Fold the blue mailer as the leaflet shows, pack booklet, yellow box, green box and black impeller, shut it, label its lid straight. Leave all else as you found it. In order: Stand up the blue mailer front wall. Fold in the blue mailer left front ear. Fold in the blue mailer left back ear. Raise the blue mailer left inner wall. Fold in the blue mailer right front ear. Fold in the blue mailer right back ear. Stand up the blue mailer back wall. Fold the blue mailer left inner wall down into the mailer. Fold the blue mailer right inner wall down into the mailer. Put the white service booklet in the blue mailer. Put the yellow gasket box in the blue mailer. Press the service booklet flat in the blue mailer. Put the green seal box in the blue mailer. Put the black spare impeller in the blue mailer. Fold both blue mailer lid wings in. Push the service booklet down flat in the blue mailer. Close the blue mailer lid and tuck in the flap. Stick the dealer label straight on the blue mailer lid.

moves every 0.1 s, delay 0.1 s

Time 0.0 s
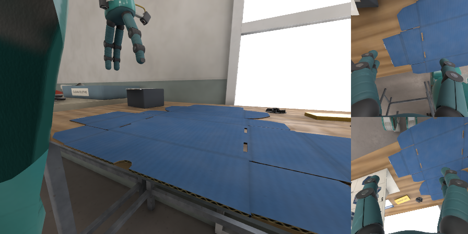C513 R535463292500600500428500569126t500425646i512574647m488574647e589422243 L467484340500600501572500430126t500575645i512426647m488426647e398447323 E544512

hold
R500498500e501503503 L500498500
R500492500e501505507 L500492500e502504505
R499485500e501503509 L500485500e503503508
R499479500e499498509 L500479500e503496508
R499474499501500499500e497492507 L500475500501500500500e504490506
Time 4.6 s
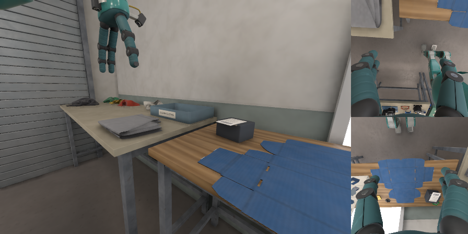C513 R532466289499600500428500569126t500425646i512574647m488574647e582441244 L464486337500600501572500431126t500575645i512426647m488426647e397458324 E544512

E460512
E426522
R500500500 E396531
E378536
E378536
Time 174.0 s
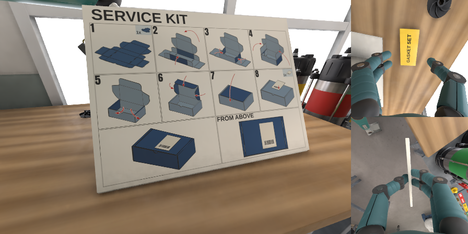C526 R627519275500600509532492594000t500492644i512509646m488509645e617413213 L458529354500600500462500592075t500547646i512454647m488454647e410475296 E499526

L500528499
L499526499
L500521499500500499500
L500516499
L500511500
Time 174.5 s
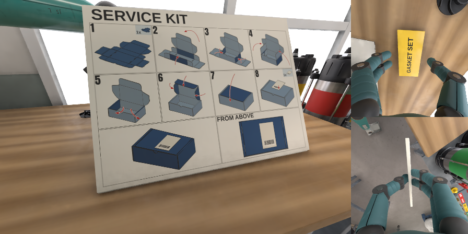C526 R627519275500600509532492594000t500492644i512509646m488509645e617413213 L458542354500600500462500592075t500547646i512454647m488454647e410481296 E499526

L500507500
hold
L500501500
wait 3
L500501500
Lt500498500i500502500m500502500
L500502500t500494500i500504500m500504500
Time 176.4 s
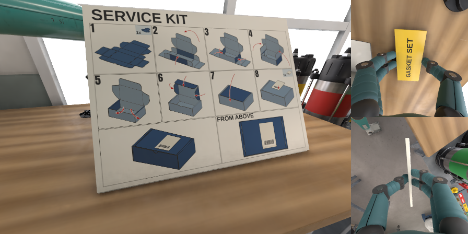C526 R627519275500600509532492594000t500492644i512509646m488509645e617413213 L458545354501600500462501592051t500534645i512466646m488466646e411482295 E499526

hold
Lt500493500i500506500
Lm500506500
Lt500493499
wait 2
L500496500
L499490500
L498476500
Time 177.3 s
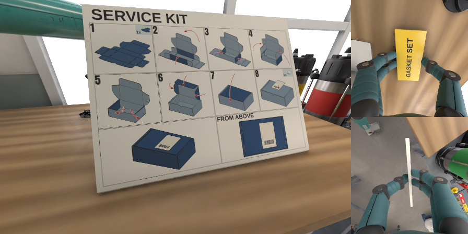C526 R627519275500600508532492594000t500492644i512509646m488509645e617413213 L457543353501600500462500592050t500534645i512466647m488466647e410481295 E499526

L497463499
L495450499
L492444498
L486443494
L480447488
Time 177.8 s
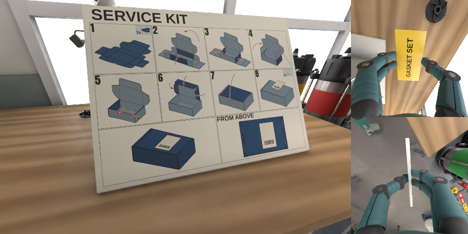C526 R627519275500600509532492594000t500492644i512509646m488509645e617413213 L453517352501600500462500592050t500534645i512466647m488466647e405469295 E499526

L471453481
Rt500512494i500489495m500491497 L465458476e468475480
L464462475e468473477
L467466477e473473477
L474475482e480477480
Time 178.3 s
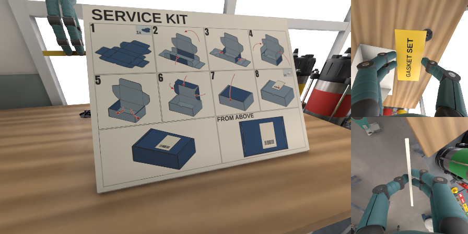C526 R627519275500600508532492594000t500493644i512509646m488510646e618413213 L436494340500600500462500593050t500534645i512466647m488466647e390455284 E499526

L483482489e488482486
L492492495e496493495
hold
hold
hold
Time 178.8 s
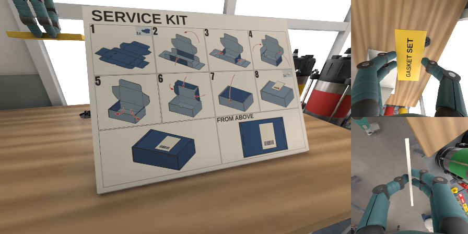C526 R627519275500600509532492594000t500493644i512509646m488510646e618413213 L431490337501600500462500593050t500534645i512466647m488466647e386451280 E499526

hold
hold
B497500500
B488501500
B475502500
B463502500
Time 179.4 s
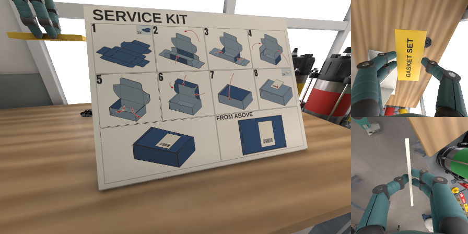C526 R627519275500600508532493594000t500493644i512509646m488510646e618413212 L431490337500600499462501593050t500534645i512466647m488466647e386451279 E499526

Rm500490495 B452503500
B444504500
B439504500
B437504500
B438504500
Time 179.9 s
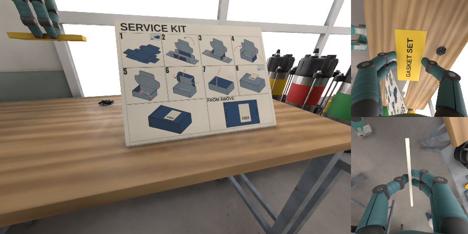C526 R627519275500600508532492594000t500493644i512509646m488510646e618413213 L431490337500600500462500593050t500534645i512466647m488466647e386451280 E499526

B441504499
B447504499
B456503500
B467502500
B480501500
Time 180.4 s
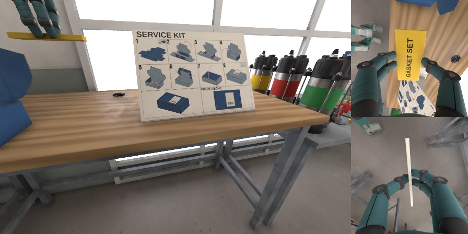C526 R627519275500600509532492594000t500493644i512509646m488510646e618413213 L431490337500600500462500593050t500534645i512466647m488466647e386451281 E499526

B492501500
B499502501
R500500502 B501505502
B500509504
B499512506
